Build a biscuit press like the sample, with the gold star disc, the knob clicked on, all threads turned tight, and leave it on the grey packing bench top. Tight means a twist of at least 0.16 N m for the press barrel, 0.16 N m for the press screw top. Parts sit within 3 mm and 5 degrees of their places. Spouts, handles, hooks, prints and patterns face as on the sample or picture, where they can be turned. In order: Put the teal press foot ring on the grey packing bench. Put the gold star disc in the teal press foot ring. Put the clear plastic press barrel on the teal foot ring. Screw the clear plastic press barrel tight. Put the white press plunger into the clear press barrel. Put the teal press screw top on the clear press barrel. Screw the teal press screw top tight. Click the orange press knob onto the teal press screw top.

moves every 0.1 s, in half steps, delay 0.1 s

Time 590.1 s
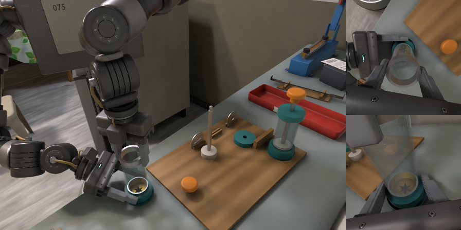C535 R471631353591539484483500402067e352619389 L469606353500600499584500446058e503514401

L500500500500636500500
L500500500500636500500e479466507
L500500500500634500500e481472506
L500500500499634498500e486484503
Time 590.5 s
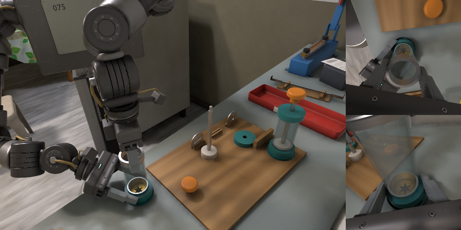C535 R471631353591539484483500402067e352619389 L469606353499600500512500401058e500508402

L500500500499634498500e494496501
L500500500500636500500e497500499
L502500499500636500500e502502499
L500500500500636500500e500500500
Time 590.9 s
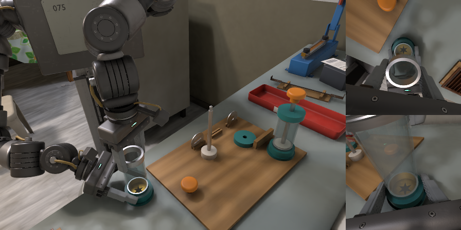C535 R471631353591539484483500402067e352619389 L468606353499600500432500427058e499508402

L500500500499636498500e498498501
L500500500500636500500e498500501
L500500500500636500500e503502501
L502500499500634500500e500500500
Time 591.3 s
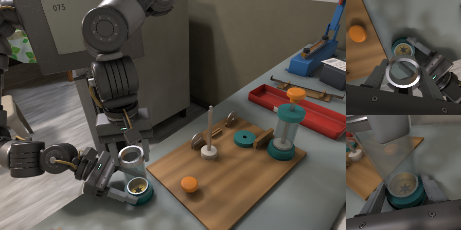C535 R471631353591539484483500402067e352619389 L468606353500600501400500506058e499508402

L500500500500636500500e498498501
L500500500500636500500e498498501
L500500500500636500500e503502501
L500500500500634500500
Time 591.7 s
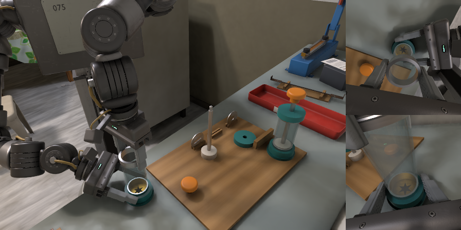C535 R471631353591539484483500402067e352619389 L469606353500600501440500580058e498508402

L500500500500636500500e501498502
L500500500500636500500e503500501
L500500500500632500500
L502500499501612502500
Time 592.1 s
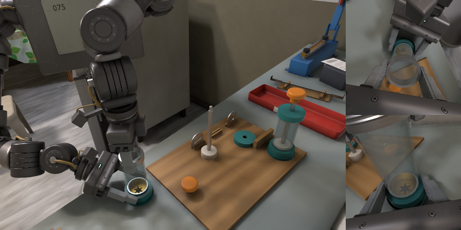C535 R471631353591539484483500402067e352619389 L469606353501600500523500597058e498508402

L500500500500588500500
L500500500500562500500
L500500500500546500500
L500500500500528500500
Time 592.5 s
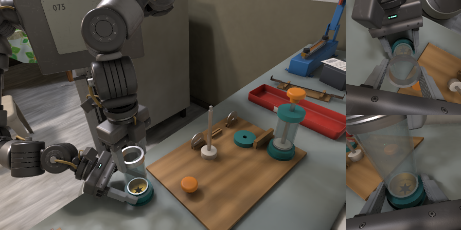C535 R471631353591539483482500402067e352619389 L469606353501600500564500577058e496505402

hold
hold
hold
L500500500500500500511
hold
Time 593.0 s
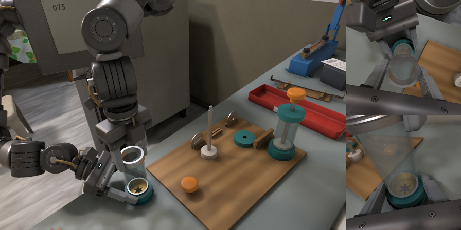C535 R471631353591539483482500402067e352619389 L469606353501600500568500573058e495505402

hold
hold
L501486502
L502462499
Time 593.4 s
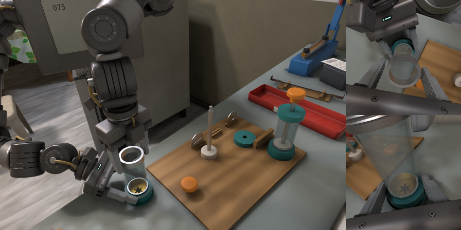C535 R471631353591539484483500402067e352619389 L469605353501600500568500573069e495504403

L508432493497492502468
L519410480491480505500
L532400471486466508500
L544402464483454510500
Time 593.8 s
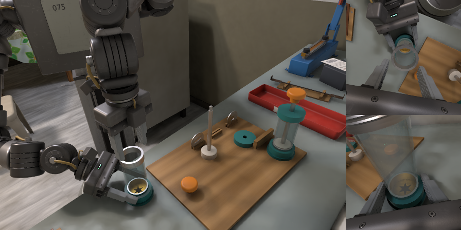C535 R471631353591539484483500402067e352619389 L471591350498600495560505580042e499496407

L559416474480446513500
L568438494480446518500
L583462525482446521500
L597480551482442526500
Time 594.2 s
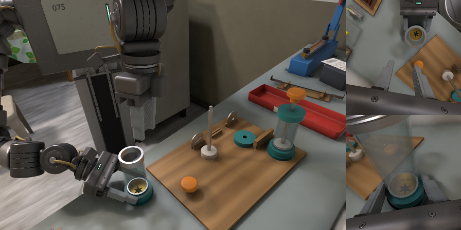C535 R471631353591539484483500402067e352619389 L483578348492598481527520594037e516491416

L608492570484440529500
L615498578485440534500
L614498581489440538500
L614498581491442542500
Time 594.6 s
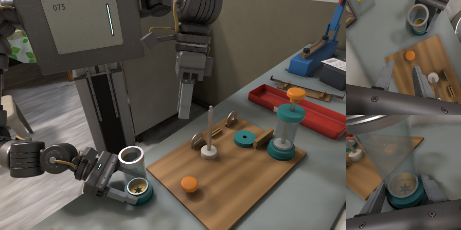C535 R471631353591539484483500402067e352619389 L504577361482592467484531594037e546496437

L607500580493444545500
L596506577495448544500
L569520574498450545500e575572630
L536538569500454546500
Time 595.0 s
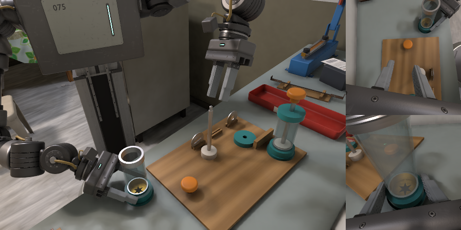C535 R471631353591539484483500402067e352619389 L523578375470584455445523580037e567509464

L506550561504460544500
L487556551504468539500
L479550537503476530500
L478538526503482521500
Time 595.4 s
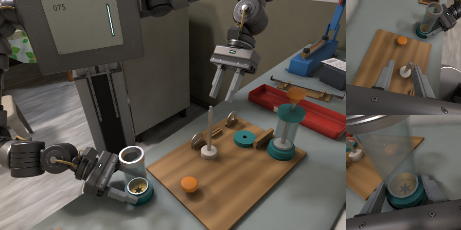C535 R471631353591539484483500402067e352619389 L522588385460576449425505566037e574522478

L485522515502490512500
hold
hold
hold
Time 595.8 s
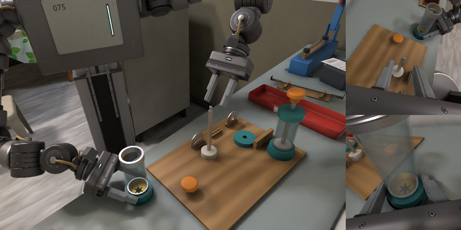C535 R471631353591539484483500402067e352619389 L521590387458574448422500562037e575525480

L493512492500500500494
L487524484
L483532477
L484532475
L487526480
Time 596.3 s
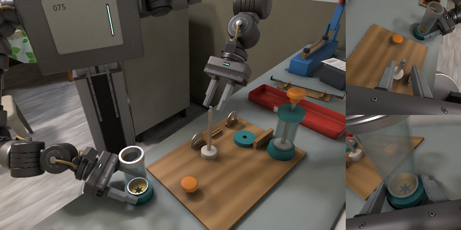C535 R471631353591539484483500402067e352619389 L518595385458574448422500562031e574526474

L490520487
hold
hold
L500500500
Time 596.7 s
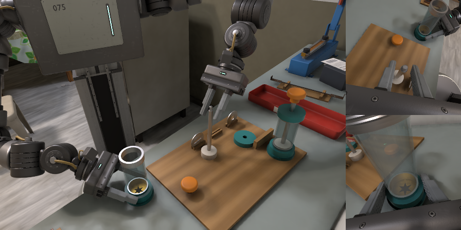C535 R471631353591539484483500402067e352619389 L517598382458574448422500562031e574527471

L500500500500500500470
hold
hold
hold
hold
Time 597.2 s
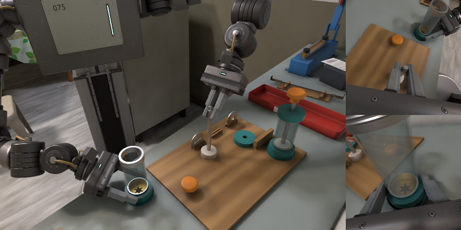C535 R471631353591539484483500402067e352619389 L517598382458574448422500562011e574527471

hold
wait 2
L499476498
L495454496e495470503
L478436485500496500500
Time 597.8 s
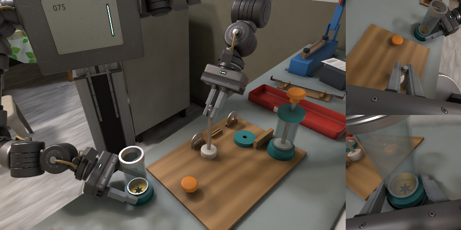C535 R471631353591539484483500402067e352619389 L517594382458574448421500562011e573525472

L459434475500492500500
L436428460499488498500
L423422449499486498500
L413420443500484500500
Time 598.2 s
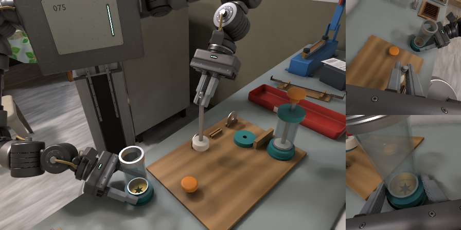C535 R471631353591539484483500402067e352619388 L507581376462574445418500557011e569515463

L409416439498482501500e435414412
L406414438498482501500
L407416440500482500500
L407426440500482500500
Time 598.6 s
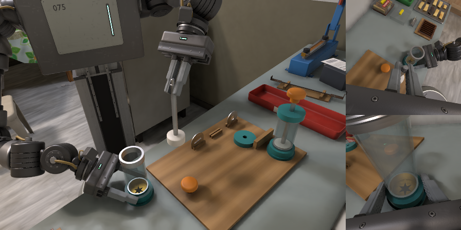C535 R471631353591539484483500402067e352619389 L489566365469574441412500547011e555499447

L411442442500482500500
L417464446498484501500e409450432
L427482451498488501500
L446504464497492499500
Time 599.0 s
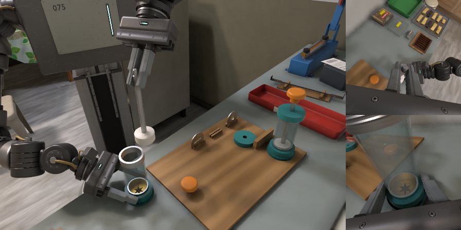C535 R471631353591539484483500402067e352619389 L473558354475574438407500537011e538489434

L461516476500494500500
L482526487
L493526495
hold
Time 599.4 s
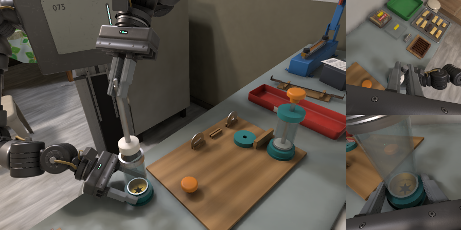C535 R471631353591539484483500402067e352619389 L468562351477574437406500535011e533490428

L501506502
hold
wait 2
L500502500
L503506501
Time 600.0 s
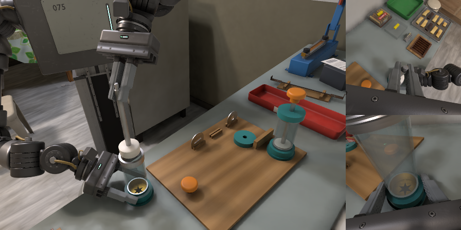C535 R471631353591539484483500402067e352619389 L468563351476574437406500535011e533491427

L503510501
L502512499
L500512500
L500510500
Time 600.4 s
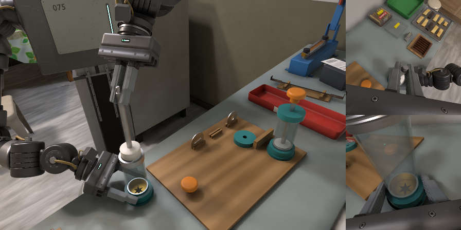C535 R471631353591539484483500402067e352619389 L468565351476574437406500535011e533492427

L498508501
hold
hold
hold
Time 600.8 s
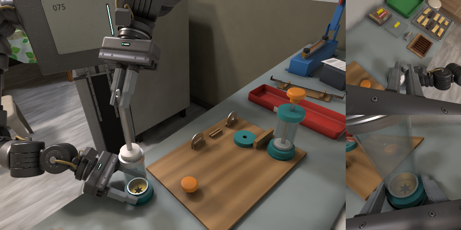C535 R471631353591539484483500402067e352619389 L468566351476574437406500535011e533493426

L501516502
L501534502
L501558502e503530480
L500570500
L500582500
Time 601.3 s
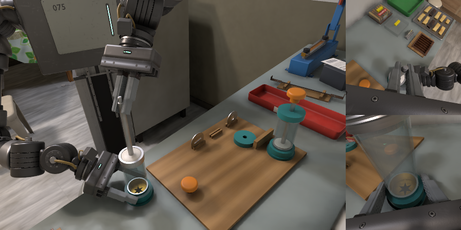C535 R471631353591539484483500402067e352619389 L468573351476574437406500535011e534498423

L500584500
L500580500
L501568502
L498552501e499536482
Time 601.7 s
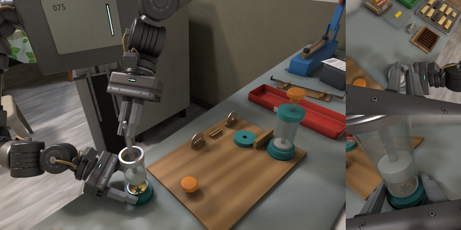C535 R471631353591539484483500402067e352619389 L468589351476574437406500535011e535509417

L499540503e498524488
L500528500
L500520500
L500512500
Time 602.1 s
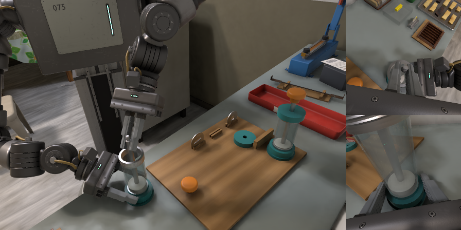C535 R471631353591539484483500402067e352619389 L468596351476574437406500535011e535513416

hold
hold
hold
L500500500500500500525
hold
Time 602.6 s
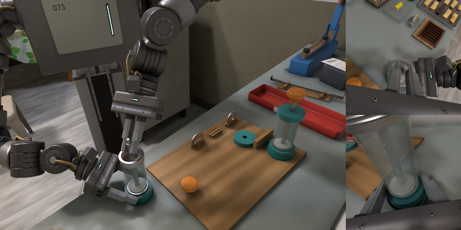C535 R471631353591539484483500402067e352619389 L468597351476574437406500535011e535513415

hold
hold
hold
hold
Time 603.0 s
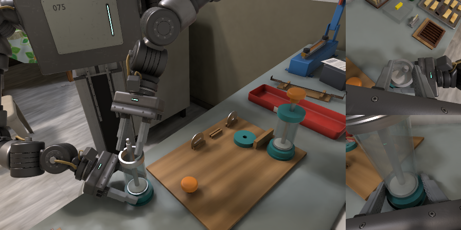C535 R471631353591539484483500402067e352619389 L468597351476574437406500535036e535513415

L505490509
L511474524
L521466541503494501540
L533476555509484504540
L549498564517470509540
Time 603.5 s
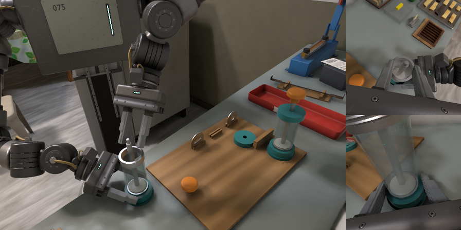C535 R471631353591539484483500402067e352619389 L470593356477575437406499533041e538508420

L568524572526456513540e518476529
L586542580531442515500e520482528
L598554590535432517500e523490529
L606558592536426519500
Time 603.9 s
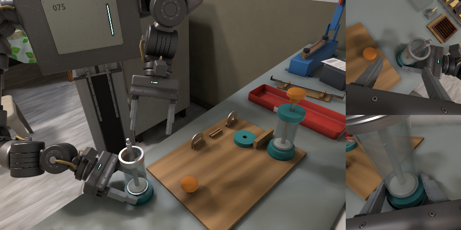C535 R471631353591539484483500402067e352619389 L484597370489583445401488502076e542505425

L612558586537422521500e554526543
L619558578537418521500e565542551
L626558570536418519500e572556559
L629556559533418518500e567560563
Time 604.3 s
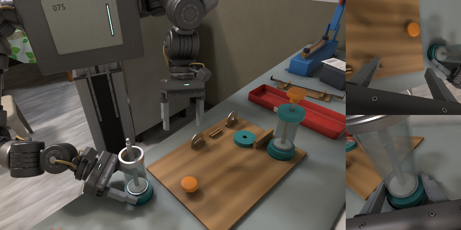C535 R471631353591539484483500402067e352619389 L505608385500593463415481450089e554512435

L630554549532418516500e560558563
L628550541532420516500e551560559
L620544534528426514500e538552548
L602538528523438512500
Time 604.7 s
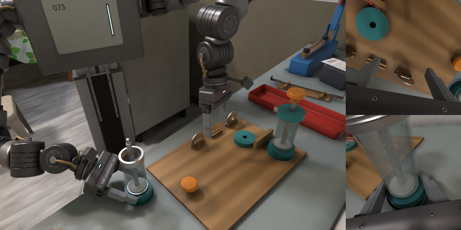C535 R471631353591539484483500402067e352619389 L530618394503599485454488412089e564523446

L586532523518448508500
L564524517515460506500
L545516511511470503500
L526508506506482503500
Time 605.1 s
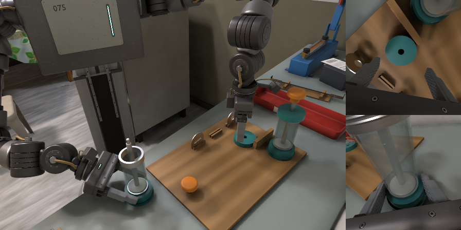C535 R471631353591539484483500402067e352619388 L545624398500600498485498401089e567528449

L513504502503492501500
hold
L500500500
hold
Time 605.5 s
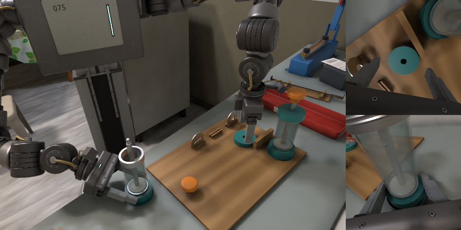C535 R471631353591539484483500402067e352619388 L547624398499600500491500400089e567528450

L500502500500502500494
L500514500
L500528500500500500500
L500538500
L502538499
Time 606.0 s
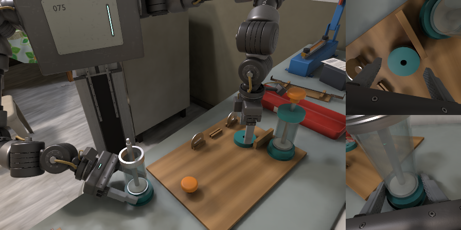C535 R471631353591539484483500402067e352619388 L547628398499600500491500400083e567531449

L502530499
L500522500
hold
L500504500
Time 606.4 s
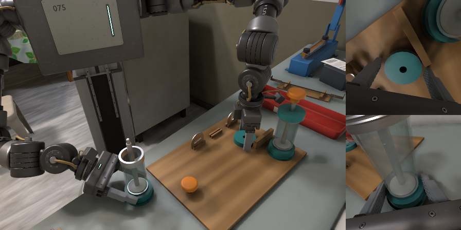C535 R471631353591539484483500402067e352619388 L548633398499600500491500400083e567533448

hold
L500500500500500500479
hold
hold
hold
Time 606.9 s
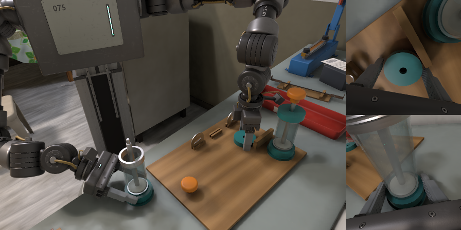C535 R471631353591539484483500402067e352619388 L548633398499600500491500400068e567534448

hold
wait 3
L498476501
L493452499500496500500
L473432497500486500500e493454499
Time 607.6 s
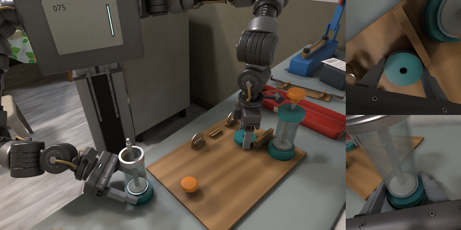C535 R471631353591539484483500402067e352619388 L547630398500600500492500400068e567531449

L450428496500474500500e487452489
L423424493500460500500
L404418492500448500500
L390412492501442502500
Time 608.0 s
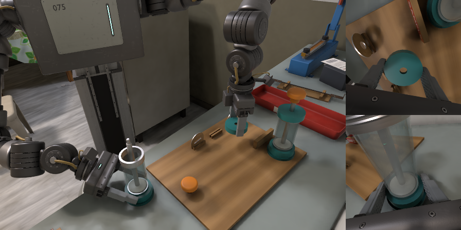C535 R471631353591539484483500402067e352619389 L535616397500600499515499401068e564523446

L388410492503440501500e450426452
L385410491503440501500e440416449
L384410489502438499500e435418449
L385412482500436500500e429424450
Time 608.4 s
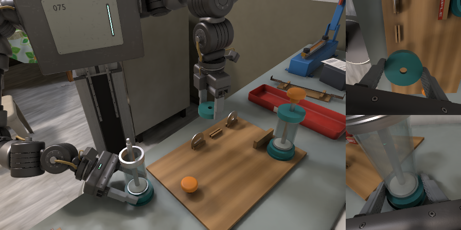C535 R471631353591539484483500402067e352619389 L514599396501600500551499414068e554509437

L385416470501434502500e415418451
L387430449501432502500e404430443
L389442429501430502500e399452435
L400460407500430500500
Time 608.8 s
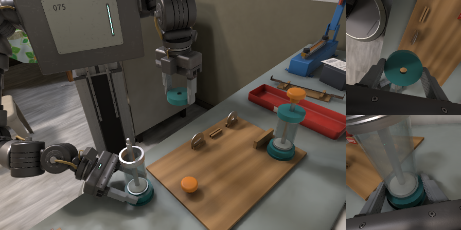C535 R471631353591539484483500402067e352619389 L493585388500600500583500444068e537496427

L410474392498432501500
L422488385498436501500
L431494385498442501500
L443500394498450501500
